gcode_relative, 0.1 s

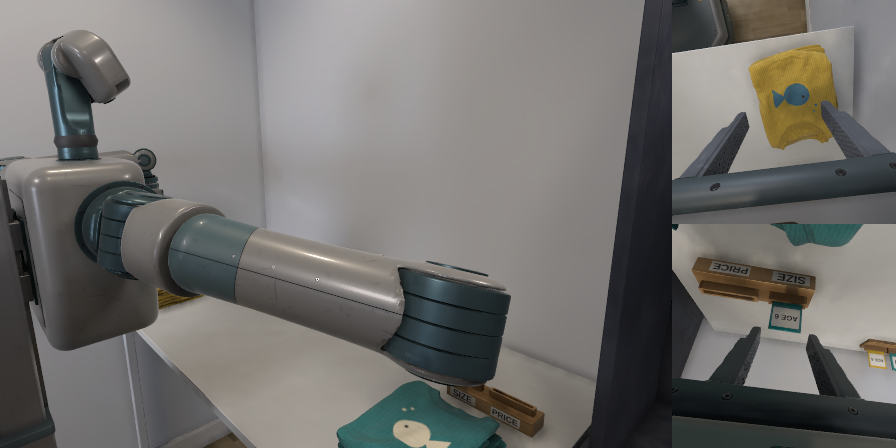R 623 -421 122, 71 0 -71, 0 100 0, 64. L 350 593 230, -1 0 -100, -1 100 0, 100. Base. Camera -114 -859 582, 64 73 -22, 75 -66 -2

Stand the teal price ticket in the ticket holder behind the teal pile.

T1 G91 G1 X3.1 Y9.5 Z1.6 A0.0 B0.0 C0.0 S67.7
